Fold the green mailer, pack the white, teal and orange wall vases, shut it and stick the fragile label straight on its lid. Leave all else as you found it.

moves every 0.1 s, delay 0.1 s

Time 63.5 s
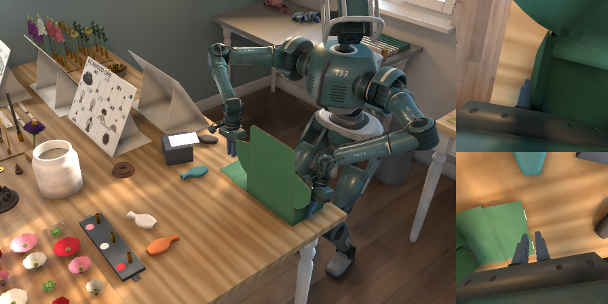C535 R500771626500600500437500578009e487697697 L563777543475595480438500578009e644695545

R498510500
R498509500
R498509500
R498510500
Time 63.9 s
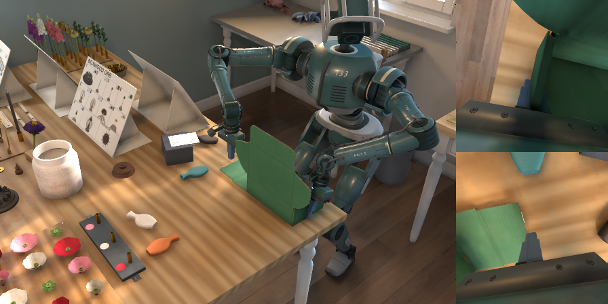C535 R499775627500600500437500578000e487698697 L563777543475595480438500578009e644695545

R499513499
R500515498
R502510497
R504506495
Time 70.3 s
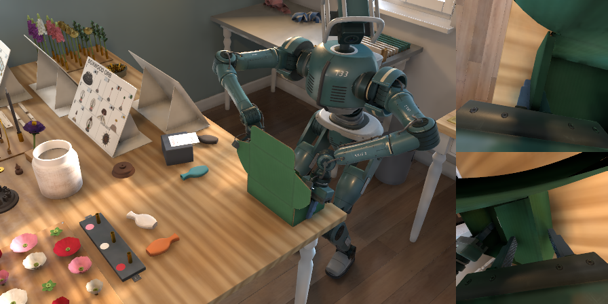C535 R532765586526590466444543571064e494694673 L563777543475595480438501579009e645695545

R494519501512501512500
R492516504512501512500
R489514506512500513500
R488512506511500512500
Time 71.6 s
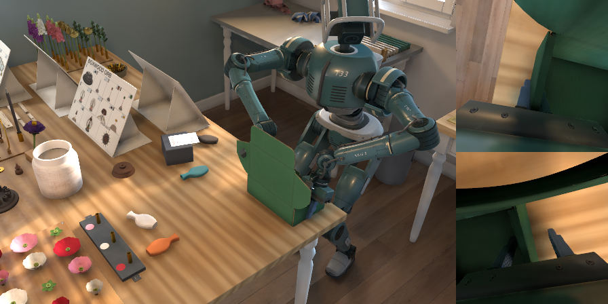C535 R526775589494600495438500578064e505689656 L563777543475595480438501579009e645695545

R502502496498500503500
R501501498497500504460e504492497
R500501500496500505460
R498501501496500506460
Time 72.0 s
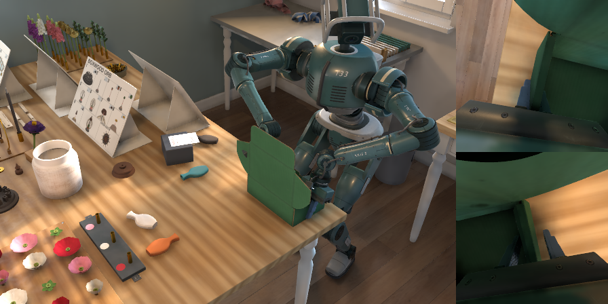C535 R527775588489599491438500578042e507688655 L563777543475595480438500579009e645694545

R496501502496500506467
R495501503496500507500
R497502502497500507500
R500502500496499506500
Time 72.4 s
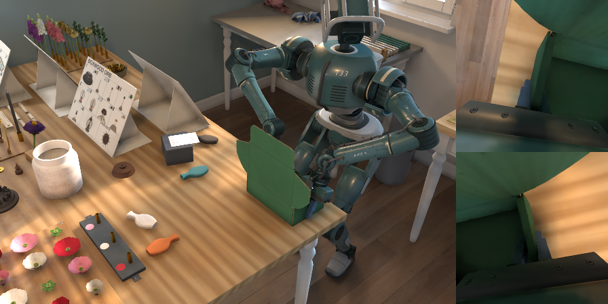C535 R526774589480597484439501579012e507684655 L563777543475595480438500579009e644694545

R501502499495499506500
hold
hold
R501503499
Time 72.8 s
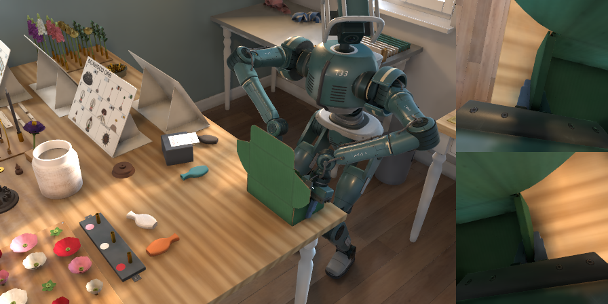C535 R526774589474595481439499579009e509682654 L563777543475595480439500579009e645694545

hold
R501503499498499502507
R501508499
R501513499
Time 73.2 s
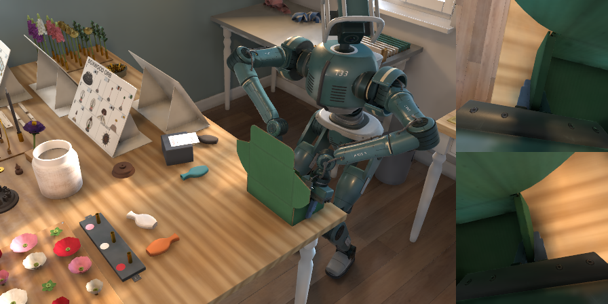C535 R526774589473594480439500579009e509682654 L563777543475595480439500579009e644694545

R502518499500498500507
R502522500
R502523499
R502525499500499499500
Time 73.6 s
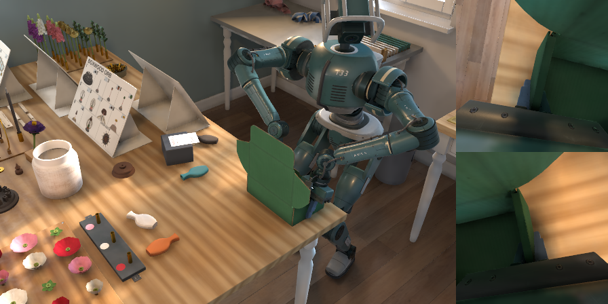C535 R526777589472594479439499579010e509683653 L563777543475595480439500579009e644694545

R501524499499498500507
R501524499499498500500
hold
hold
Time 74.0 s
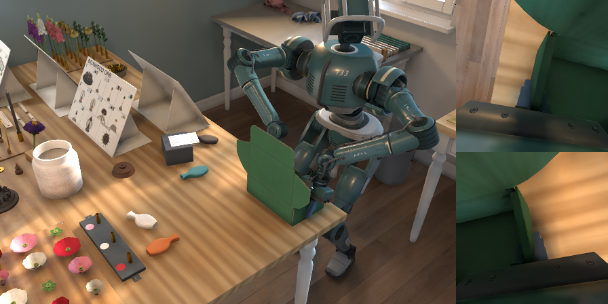C535 R526777589474594480439500579010e509684653 L563777543475595480439500579009e644694545

R500517499499498501530 L500510498498499502540
R500511499 L499507499498499502540
R499507499 L499504499498499503540
R499501499 L500499499499499502537
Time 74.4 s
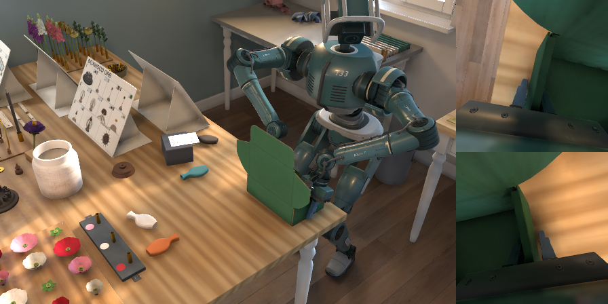C535 R526777589475595480438500578036e508684654 L562777543474594480438500579028e645695545

R499482499 L500482499
R499461500e502472509 L500462499
R497448503499501501500 L501450501
R494450507 L505452502500499500500e513479504
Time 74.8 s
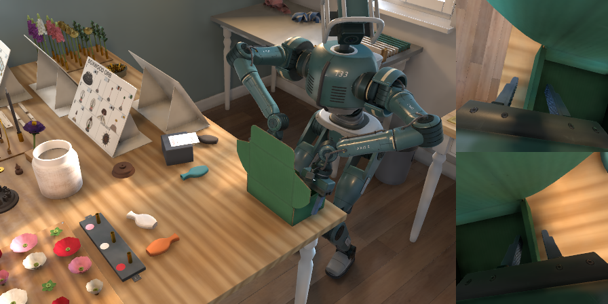C535 R526766589474594479438500578040e509678656 L563766543474594479438500578056e647692545

R484460517501503499500 L514458505502498498500e516481505
R475468527502504498500 L524463510504497495500
R467474530502505497500 L533468515505495494500
R462479528502504497500 L538476518506495493500
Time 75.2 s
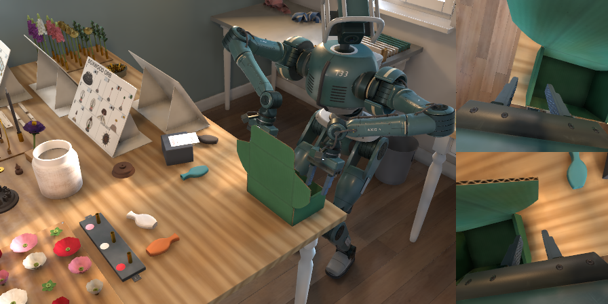C535 R518749598475595482441500581040e504668668 L570747546478596482435500576056e655684547

R457484524502503498500 L542487520505496494500
R454487521501503499500 L540495520503497496500
R453488519501502500500e491501530 L525500513
R452489517501502499500e493502526 L509502505
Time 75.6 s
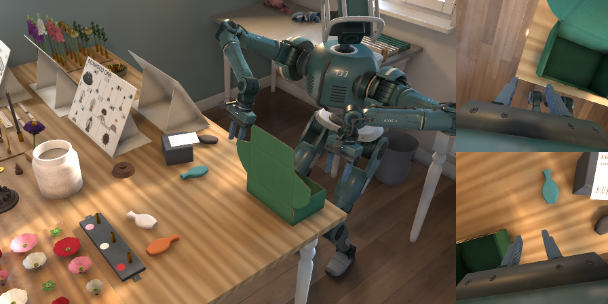C535 R499742608477596484446501584040e497667685 L587742554485598486431500572056e668685550

R451493514501502499500
R452499510
R457514499501501500500
R461528488
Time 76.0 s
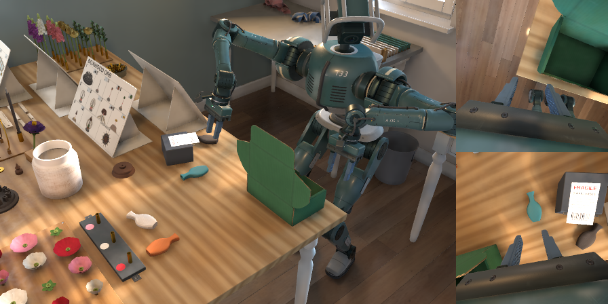C535 R479740614478597486447500585040e494670695 L588742555486598486431500572056e670686551

R465535482
R467536480
R468536480499500501500
R472533481
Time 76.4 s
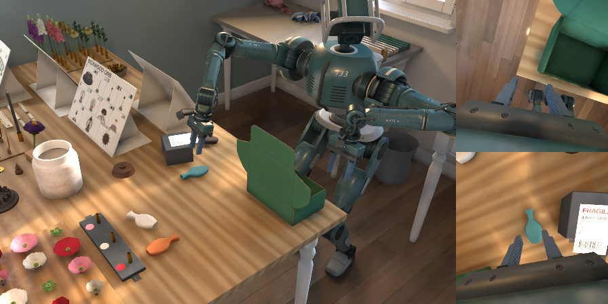C535 R463755607479597487448500585040e492680686 L588742555486598486431500572056e670686551

R483521488
R493509494
R499502497
hold
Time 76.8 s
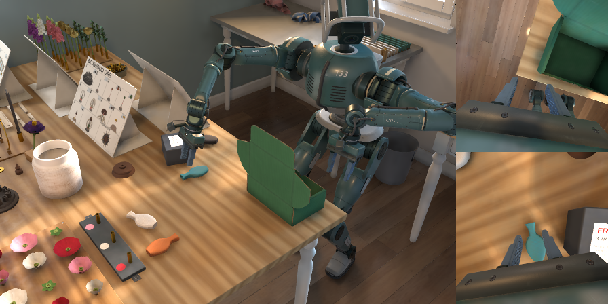C535 R456762603478597487448500585040e493688679 L588742555486598486431500572056e670686551

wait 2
R500500500
hold
L501500500
L502499500
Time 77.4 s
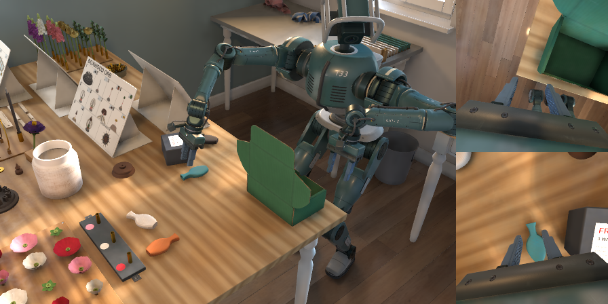C535 R457762603478597486448500585040e493689678 L588742555486598486431500572056e670686551

hold
hold
hold
R498518497500500500516
R497534495e502518488
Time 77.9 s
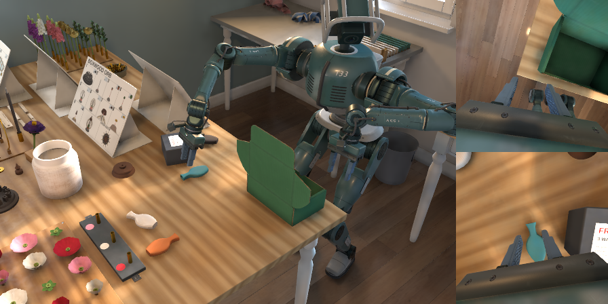C535 R457762603478597486448500585040e493689678 L588742555486598486431500572056e671686551

R498536497e502518489
R499526499e501514493
R500518500e501509496
R500511500
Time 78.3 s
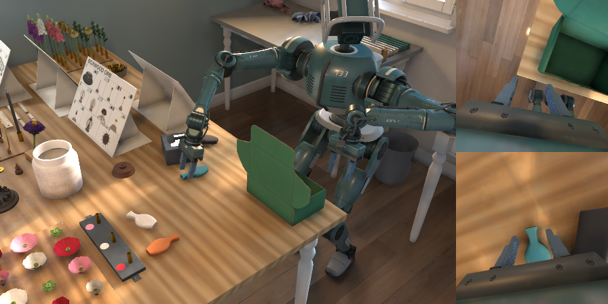C535 R456775602478597487447500585056e493696674 L588742555486598486431500572056e671686551

R500506500
hold
hold
hold
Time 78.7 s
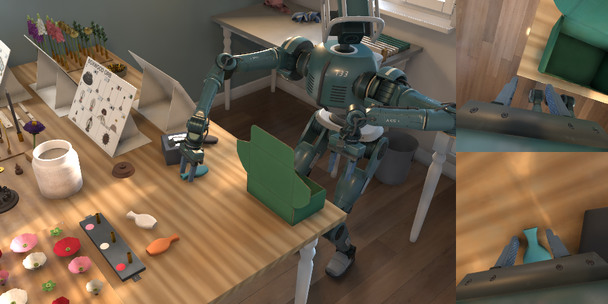C535 R456778602478597486447500585056e494697674 L588742555486598486431500572056e671686551

hold
hold
R500499500
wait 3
R500500500500500500460
R500501500500500500460
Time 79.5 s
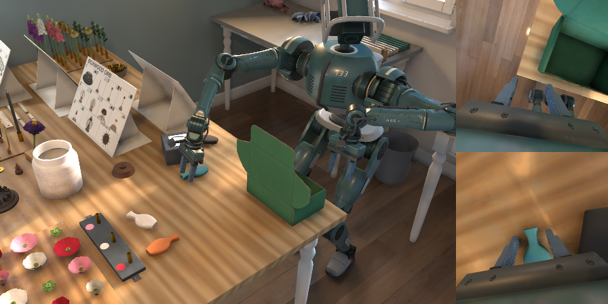C535 R456778602478597486447500585056e494697674 L588742555486598486431500572056e671686551

R500501500500500500460
hold
hold
hold
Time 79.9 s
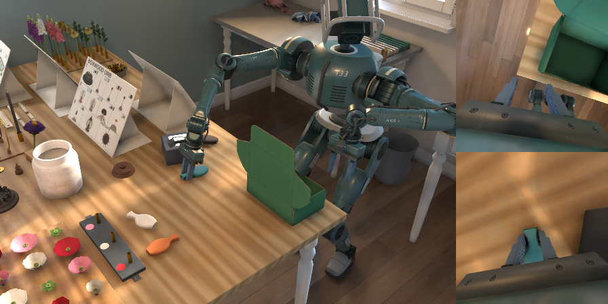C535 R456778602478597486448500585024e494697674 L588742555486598486431500572056e671686551

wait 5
R500501500
hold
hold
R500499500
R501493500
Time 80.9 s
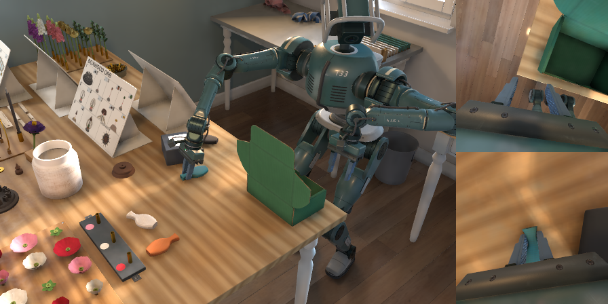C535 R456778602478597487447500585021e494697674 L588742555486598486431500572056e671686551

R500478500
R500458500
R500446500
R500445501
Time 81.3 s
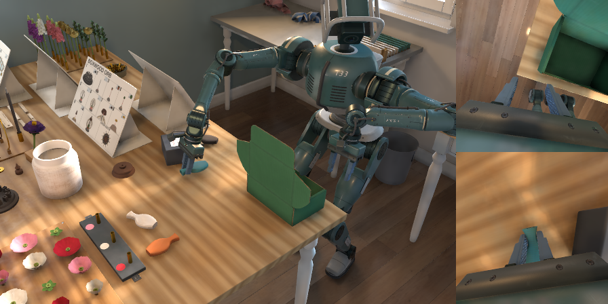C535 R456769602478596486447500585021e493692676 L588742555486598486431500572056e671686551

R500458500
R500478500
R500494500
hold
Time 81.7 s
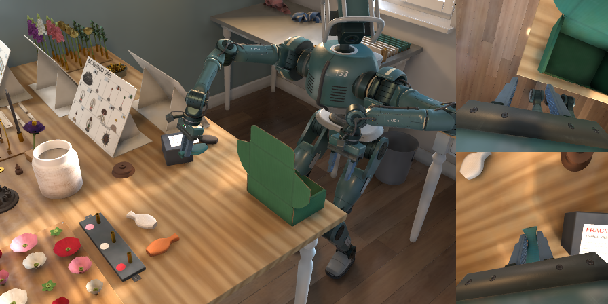C535 R456752602478597486448500585021e494684678 L588742555486598486431500572056e671686551

hold
R523499506500498500500
R546498513500496500500e498480522
R555497516500495500500 Le500497501
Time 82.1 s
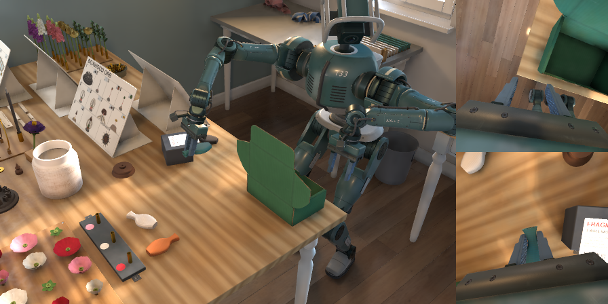C535 R462751603478596486446500584021e493682680 L588742555486598486431500572056e671686551

R556498515501495499500
R555499515501495499500
R556499514501496499500
R556496512500497499500
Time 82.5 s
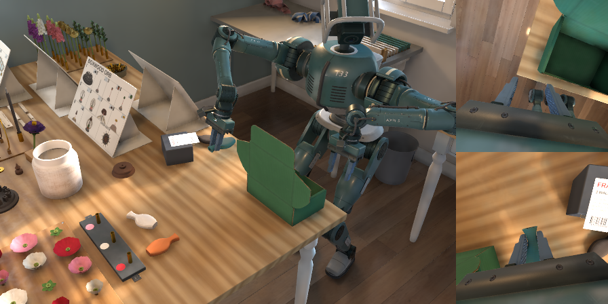C535 R486750609479596484440500580021e493675689 L588742555486598486431500572056e671685551

R556494509e508484496
R555493502
R551495493
R540499475
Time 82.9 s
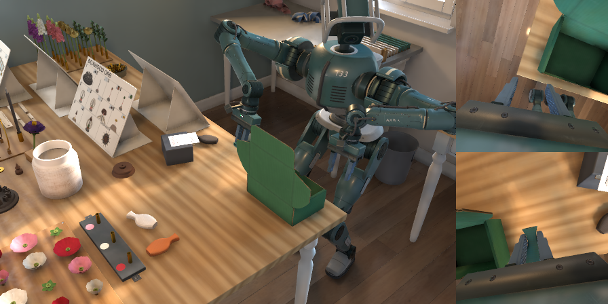C535 R510748611479596483438500579021e497668687 L588742555486598486431500572056e671685551

R530504458
R524506449e522508449
R523507447500499500500e525510450
R522508448
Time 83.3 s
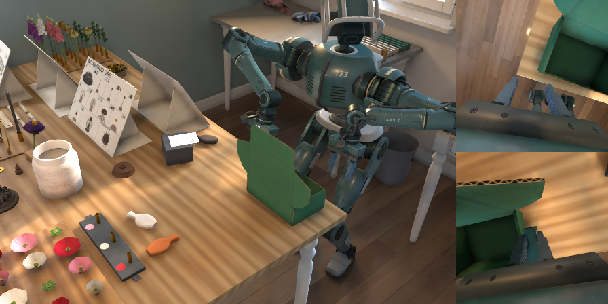C535 R522749593480597484439500579021e504669669 L588742555486598486431500572056e671685551

R520513453
R513529468
R506545484
R501549496
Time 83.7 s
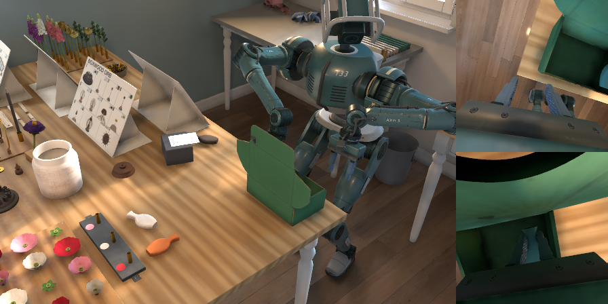C535 R530759577479597485438499579021e514677651 L589742555486598486431500572056e671685551

R500545500
R499530500
R500515500
R499508500
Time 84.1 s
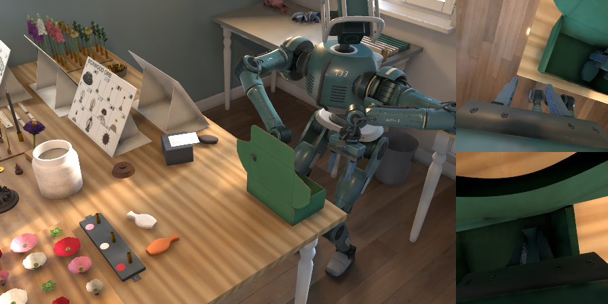C535 R530775576479597484438500578021e515688646 L588742555486598486431500572056e671685551

R500508500
R500505500
hold
hold
R500501500500500499535
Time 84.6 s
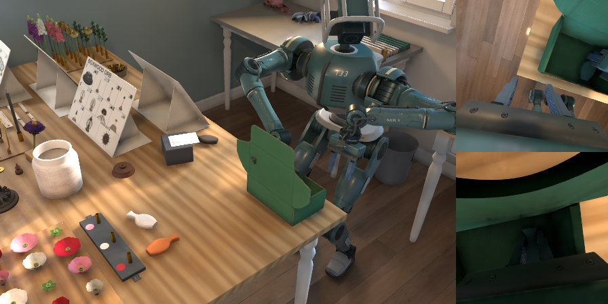C535 R530778576479596484438500578021e515690646 L588742555486598486431500572056e671685551

hold
hold
hold
hold
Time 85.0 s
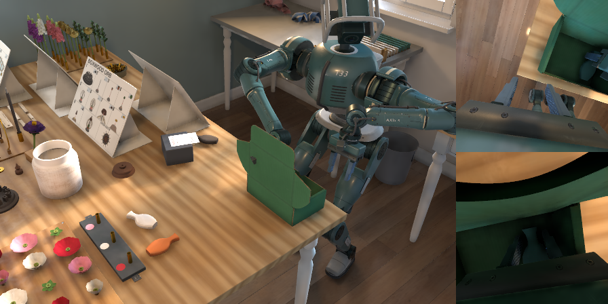C535 R530778576480597484438500578046e515690646 L588742555486598486431500572056e671685551

hold
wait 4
R499495500
R499484500e500487503
R500469500
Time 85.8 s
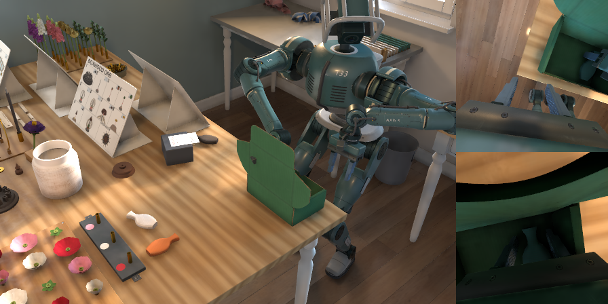C535 R530777576480597484438500578056e515689646 L588742555486598486431500572056e671685551

R500455501
R498449507
R494451517501499500500
R489458528501498499500
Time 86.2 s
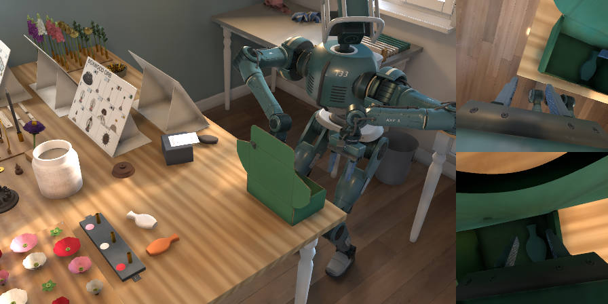C535 R529759577480597484438500578056e514679651 L588742555486598486431500572056e671685551

R485465538501497499500
R483471543502497499500
R483471544502498498500e482480546
R483471545502498498500
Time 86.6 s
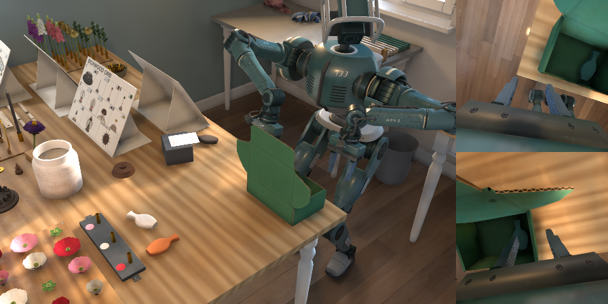C535 R524743592482597484435500576056e505668667 L588742555486598486431500572056e671685551

R483472545502497499500
R484473544502497499500
R484473543502498498500
R487479533502498498500
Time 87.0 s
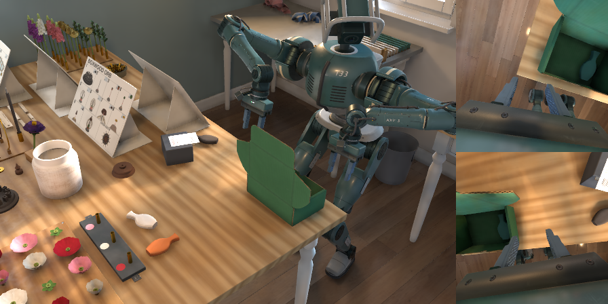C535 R517730612484598485432500573056e499662688 L588742555486598486431500572056e671685551

R493489517
R498497506
hold
hold
